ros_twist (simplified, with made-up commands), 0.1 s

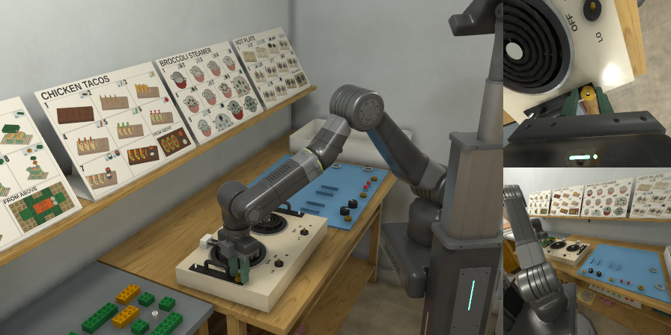R -155 600 82, 0 0 -100, -77 -64 0, 33. Base. Camera -1192 588 830, 92 -3 -39, -4 -100 -3

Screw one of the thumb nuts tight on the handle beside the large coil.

twist: {linear: {x: 0.000, y: 0.000, z: 0.000}, angular: {x: -0.01, y: -0.01, z: 1.99}}
gripper: {position: 0.033}
cmd_vel: {linear: {x: 0.000, y: 0.000}, angular: {z: 0.00}}
